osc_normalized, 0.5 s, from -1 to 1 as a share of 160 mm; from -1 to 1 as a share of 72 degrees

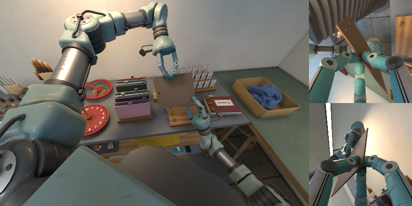R 515 56 219, 31 60 74, 42 62 -67, 0, tips 0 -8 146, 5 5 145, -5 5 145. L 492 180 326, -49 -48 -73, 42 61 -68, 5, tips 0 12 147, 7 -6 146, -8 -6 146. Base. Head 28 48. Camera 96 38 623, 58 31 -75, 46 -89 0

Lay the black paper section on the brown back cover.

[0.132, -0.151, -0.229, -0.153, 0.129, -0.049, 0.49, 0.000, 0.000, 0.000, 0.000, 0.000, 0.000, 0.000, 0.000, 0.000, 0.096, 0.420, -0.086, 0.087, -0.121, -0.053, 0.69, 0.000, 0.044, 0.005, 0.045, -0.019, 0.004, -0.046, -0.022, 0.005, 0.000, 0.000, 0.000, 0.000, 0.000]
